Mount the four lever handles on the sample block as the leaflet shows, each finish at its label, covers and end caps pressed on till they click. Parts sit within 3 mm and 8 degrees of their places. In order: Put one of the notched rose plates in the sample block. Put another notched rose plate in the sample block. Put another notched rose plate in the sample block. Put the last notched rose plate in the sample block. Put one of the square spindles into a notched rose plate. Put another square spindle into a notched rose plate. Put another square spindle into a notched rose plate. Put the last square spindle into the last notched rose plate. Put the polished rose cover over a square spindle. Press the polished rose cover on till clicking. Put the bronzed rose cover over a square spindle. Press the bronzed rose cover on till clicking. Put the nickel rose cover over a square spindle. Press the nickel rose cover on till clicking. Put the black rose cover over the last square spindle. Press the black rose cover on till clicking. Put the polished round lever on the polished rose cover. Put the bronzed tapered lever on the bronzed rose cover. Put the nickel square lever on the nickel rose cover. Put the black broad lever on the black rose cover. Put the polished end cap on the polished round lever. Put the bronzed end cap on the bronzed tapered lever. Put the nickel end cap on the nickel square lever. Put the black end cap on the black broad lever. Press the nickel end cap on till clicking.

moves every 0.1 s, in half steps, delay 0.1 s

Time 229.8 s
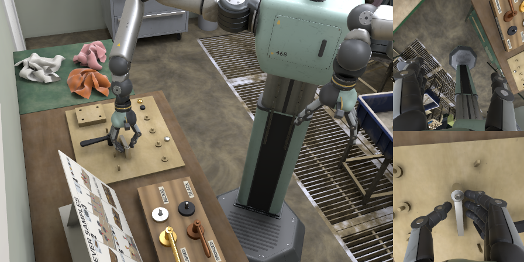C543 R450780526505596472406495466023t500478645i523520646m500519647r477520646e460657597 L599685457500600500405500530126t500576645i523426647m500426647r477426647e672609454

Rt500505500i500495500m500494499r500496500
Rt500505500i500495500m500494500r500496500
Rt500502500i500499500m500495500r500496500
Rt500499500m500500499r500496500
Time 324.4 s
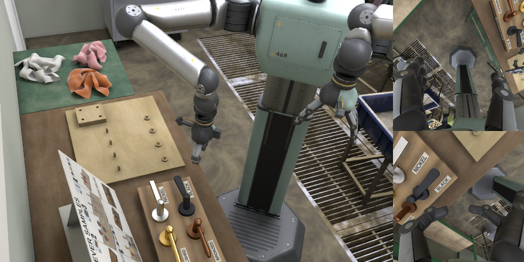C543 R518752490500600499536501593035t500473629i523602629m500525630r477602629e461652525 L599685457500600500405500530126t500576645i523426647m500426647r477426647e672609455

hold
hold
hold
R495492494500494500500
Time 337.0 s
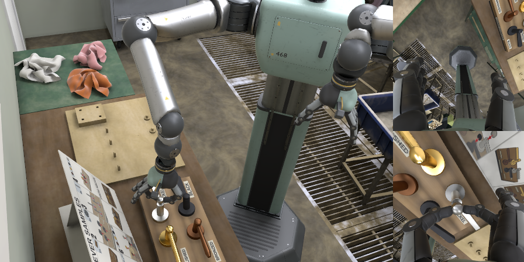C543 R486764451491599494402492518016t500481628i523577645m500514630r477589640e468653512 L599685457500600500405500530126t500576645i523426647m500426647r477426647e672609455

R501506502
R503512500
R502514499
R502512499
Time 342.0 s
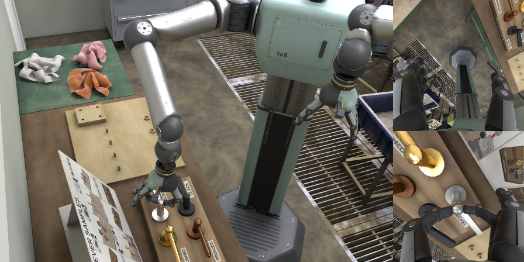C543 R486767450491599494402492518016t500481628i523577645m500515630r477589640e468655511 L600685457500600500405500530126t500576645i523426647m500426647r477426647e672609455

R501506502
hold
hold
R501506504
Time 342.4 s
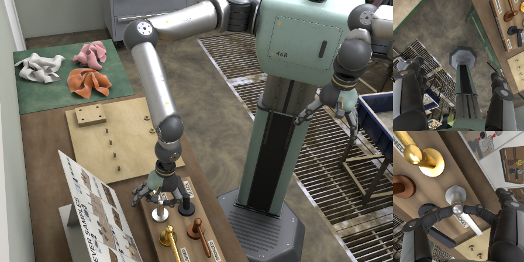C543 R486768450491599494402492518016t500481627i523577645m500515630r477589640e469655511 L600685457500600500405500530126t500576645i523426647m500426647r477426647e672609455

R501508504
hold
hold
R501510502
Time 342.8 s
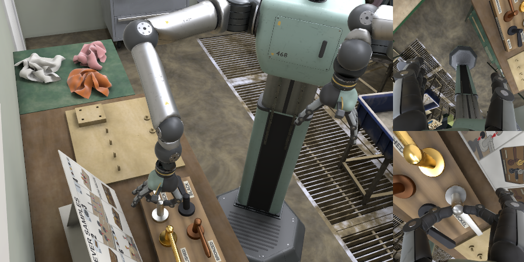C543 R486768450491599494402492518016t500481627i523577645m500515630r477589640e468655511 L600685457500600500405500530126t500576645i523426647m500426647r477426647e672609455

R501512502
hold
hold
R501512504
R501514504
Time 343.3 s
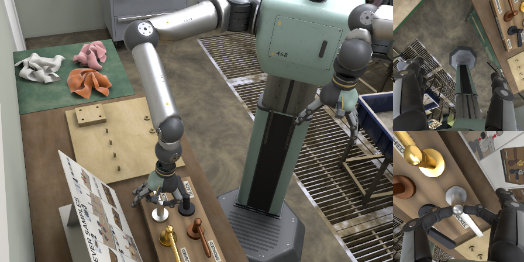C543 R486768450491599494402492518016t500481627i523577645m500515630r477589640e469656511 L600685457500600500405500530126t500576645i523426647m500426647r477426647e672609455

R501516504
hold
hold
R499516506
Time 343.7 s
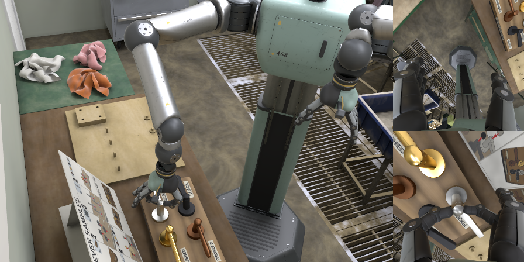C543 R486768450491599494402492518016t500482626i523577645m500515629r477589640e469656511 L600685457500600500405500530126t500576645i523426647m500426647r477426647e672609455

R499518506
hold
R499518506
hold
hold
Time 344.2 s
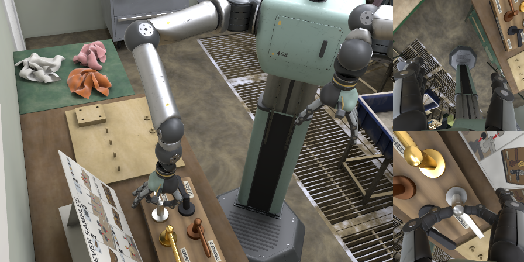C543 R486768450491599494402492518016t500482626i523577645m500516629r477589640e469656510 L600685458500600500405500530126t500576645i523426647m500426647r477426647e672609455

R499512506
R498506507
R499502506
R499500506t500508497m500484492
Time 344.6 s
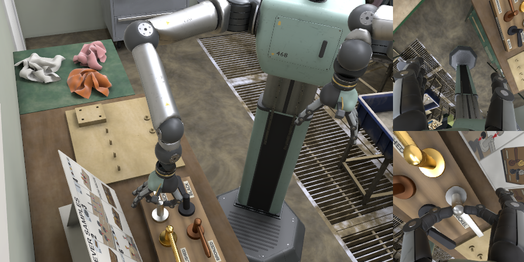C543 R486768450491599494402492518016t500482626i523577645m500516630r477589640e469656511 L600685457500600501405500530126t500576645i523426647m500426647r477426647e672609455

Rt500503499m500494498
Rt500500499m500499500
Rt500499500m500501500
hold
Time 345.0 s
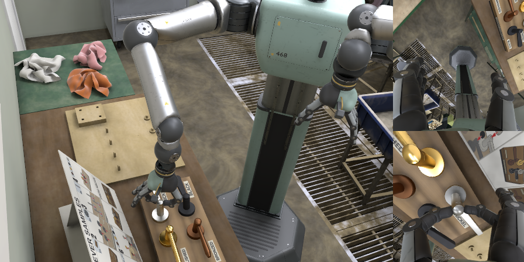C543 R486768450491599494402492518018t500481626i523577645m500517630r477589640e468656511 L600685457500600500405500530126t500576645i523426647m500426647r477426647e672609455

Rt500498500m500500499
Rt500496501i500502499m500502500r500501499
Rt500491501i500509495m500508500r500505496
Rt500491502i500514493m500509500r500509493
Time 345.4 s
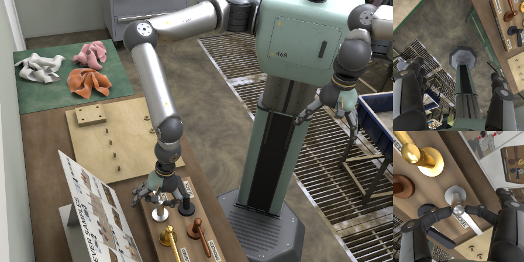C543 R486768450491599494402492518023t500479627i523578644m500519630r477588641e468656511 L599685457500600500405500530126t500576645i523426647m500426647r477426647e672609455

Rt500495502i500518490m500506501r500509494
Ri500512492
Rt500500501i500510492r500509492
R501496502i500504496r500506495
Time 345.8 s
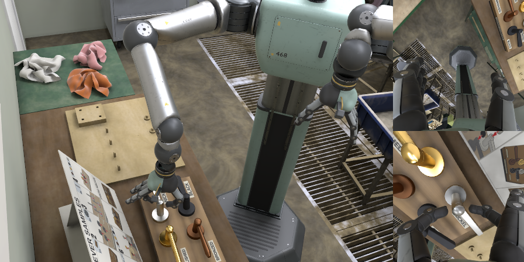C543 R486768450491599494402492518036t500472628i523597634m500526631r477595635e468656511 L600685457500600500405500530126t500576645i523426647m500426647r477426647e672609455

R503488503i500503498m500499500r500506495
R501476504
R501466504i500504497
R501462507i500505496
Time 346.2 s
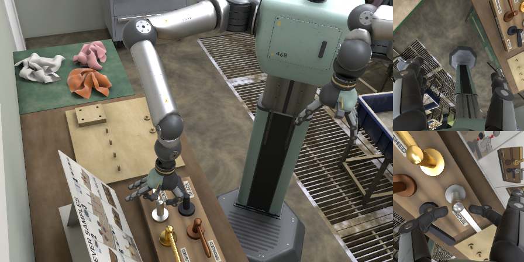C543 R486765451491599494402492518036t500472629i523598633m500526631r477602629e468654512 L599685457500600501405500530126t500576645i523426647m500426647r477426647e672609455

R501476504
hold
R501498502
hold
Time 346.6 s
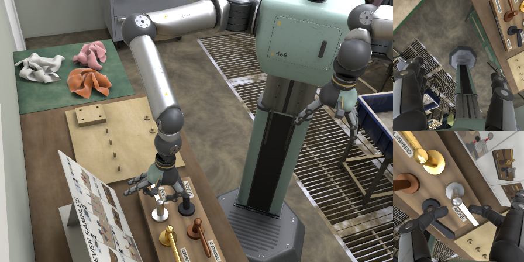C543 R486761451491599494402492518035t500472629i523602630m500525631r477603629e467652513 L600685457500600500405500530126t500576645i523426647m500426647r477426647e672609455

R503496500
R510490497
R522480490500502500500
R542472476500504497500e525488467
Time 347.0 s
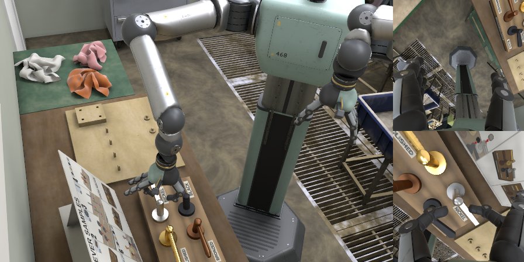C543 R487760450491599494402492519035t500472629i523603629m500525631r477603629e467652513 L599685457500600500405500530126t500576645i523426647m500426647r477426647e672609455

R560470462500508497500e540488450
R577470449502510496500e552492437
R589472444502512496500
R593472440502512496500
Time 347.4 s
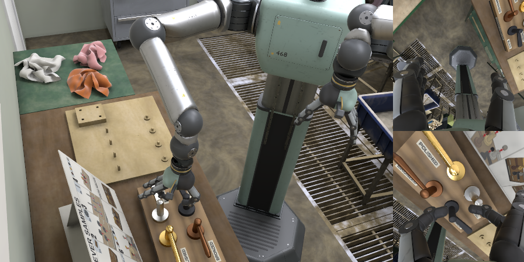C543 R500754441493600496403495525035t500472629i523603629m500525631r477603629e474649504 L599685457500600500405500530126t500576645i523426647m500426647r477426647e672609455

R595476442502512496500
R595478442502512493500
R590482443502512493500
R592484442502512496500
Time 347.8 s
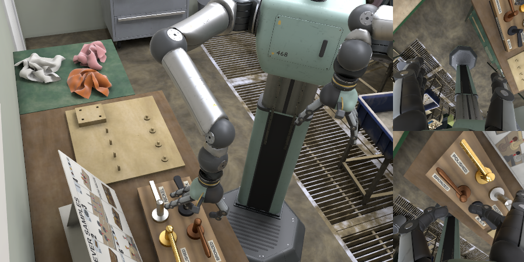C543 R520749427497600498406498534035t500472629i523603629m500525631r477603629e489649491 L600685457500600500405500530126t500576645i523426647m500426647r477426647e672609455

R590486443502512496500
R575492453500510497500
R556498465500508497500
R537502478
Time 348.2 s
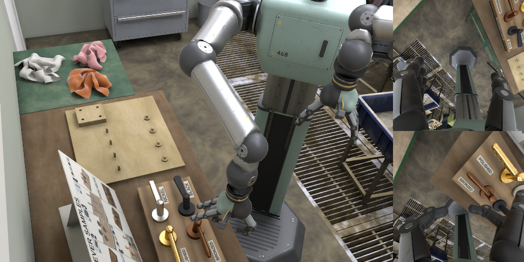C543 R538747415499600500409499541035t500472629i523603629m500525631r477603629e508651480 L600685457500600500405500530126t500576645i523426647m500426647r477426647e672608455

R521504488
R509506495
R503504500
R500502503
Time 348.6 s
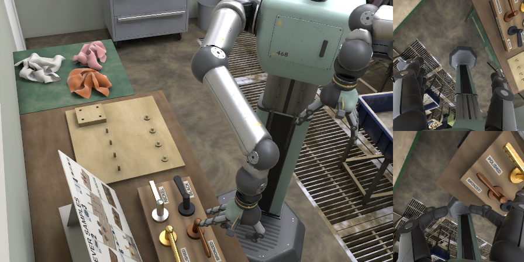C543 R543748412500600500409500542035t500472629i523603629m500525631r477603629e517653477 L600685457500600500405500530126t500576645i523426647m500426647r477426647e672608455

hold
R500498503500502500500
hold
hold
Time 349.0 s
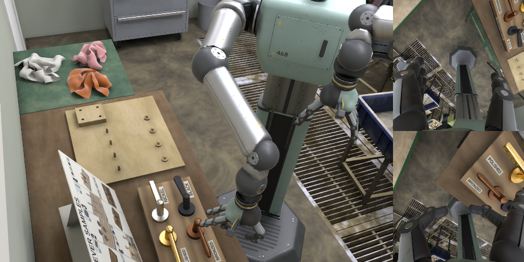C543 R543748412500600500410500543035t500472629i523603629m500525631r477603629e517653477 L600685457500600501405500530126t500576645i523426647m500426647r477426647e672609455

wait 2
R498500507
hold
R497498505
hold
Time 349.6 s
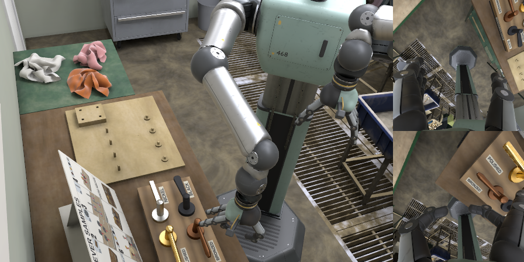C543 R542749412500600500410500543035t500472629i523603629m500525631r477603629e517653477 L600685457500600501405500530126t500576645i523426647m500426647r477426647e672609455

hold
hold
hold
hold
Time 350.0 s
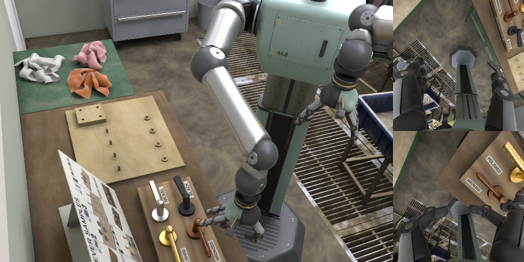C543 R542748412500600500410500543035t500472629i523603629m500525631r477603629e516653477 L600685457500600501405500530126t500576645i523426647m500426647r477426647e672609455

hold
hold
hold
hold
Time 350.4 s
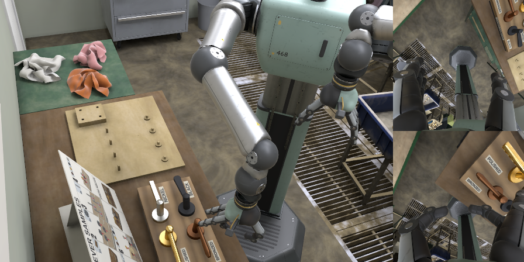C543 R542748412500600500410500543035t500472629i523603629m500525631r477603629e516653477 L600685457500600501405500530126t500576645i523426647m500426647r477426647e672609455

done
